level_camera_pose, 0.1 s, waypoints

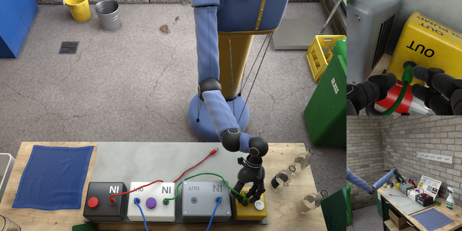R 277 1135 306, -4 89 -46, 94 19 29, 22, tips 0 -23 176, 15 21 178, -15 22 178. Base. Camera 1283, -2 85 53, 100 2 0
R569784326496589454594519529022t500500500i500500500m500500500 B500500500

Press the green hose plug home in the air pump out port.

R570784326496589454594519529009t500511497i500493498m500492498
